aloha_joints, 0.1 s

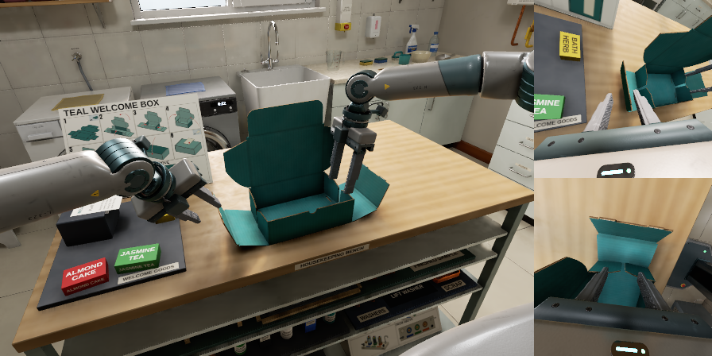R joints 116 28 -117 84 -59 74 -48, 675 -144 84, 0 14 -99, -100 -9 -1, 69. L joints 128 60 -121 124 -90 45 -104, 607 228 123, 50 -41 -76, 4 -87 50, 48. Torso joints 569. Base. Camera 17 220 539, 84 -20 -51, -26 -97 -5
[2.230, 1.050, -2.113, 2.156, -1.573, 0.784, -1.821, 0.38, 2.033, 0.480, -2.039, 1.460, -1.038, 1.288, -0.836, 0.54, 0.569, 0.000, 0.000, 0.000]

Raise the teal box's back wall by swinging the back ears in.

[2.096, 1.126, -2.086, 2.052, -1.300, 0.704, -2.118, 0.45, 2.020, 0.482, -2.047, 1.473, -1.044, 1.275, -0.830, 0.54, 0.568, 0.000, 0.000, 0.000]
